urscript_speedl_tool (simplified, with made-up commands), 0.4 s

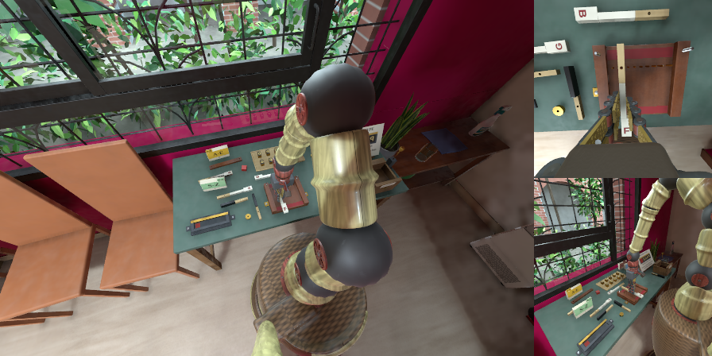R 66 832 434, 0 100 0, 96 0 26, 12. Base. Camera 905, 0 84 54, 100 0 0

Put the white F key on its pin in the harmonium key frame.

speedl(in_tool([-0.001, -0.001, 0.025, 0.00, 0.00, 0.00]), a=5)
rq_move(240)
set_base([0.000, 0.000, 0.000])
